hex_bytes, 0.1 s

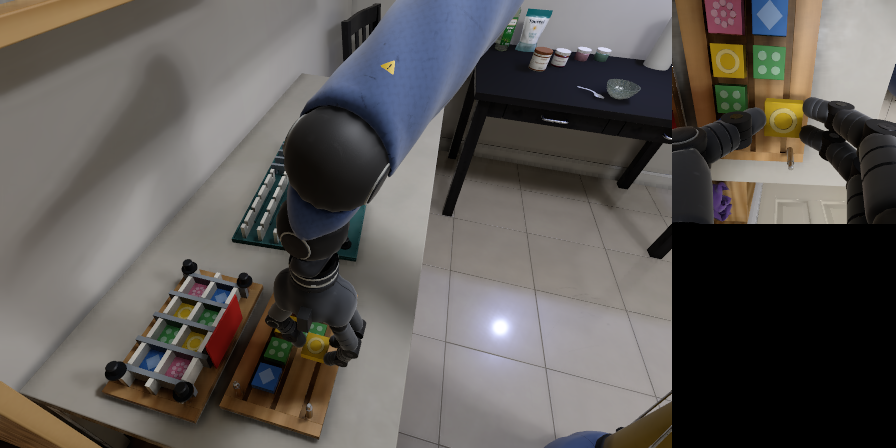R -15 530 274, 0 100 1, 96 0 -27, 34, tips 0 -29 176, 15 27 177, -15 27 178. Base. Camera 623, 2 70 71, 100 -3 0

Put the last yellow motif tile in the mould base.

7FF8018057FD7EF805DFA800800800800800800800800800800800800
